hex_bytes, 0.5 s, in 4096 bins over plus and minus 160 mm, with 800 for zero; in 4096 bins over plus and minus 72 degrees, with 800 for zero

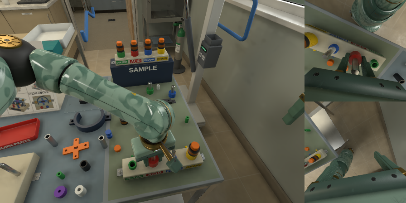R 397 287 220, 0 100 0, 100 0 -9, 110. L 2 460 200, -1 100 0, -94 -1 -35, 35. Base. Head 5 45. Camera 1365, 0 71 71, 100 0 0

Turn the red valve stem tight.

80080080080080080000080E7FE8077FF7FCB1BC7A800800800800800
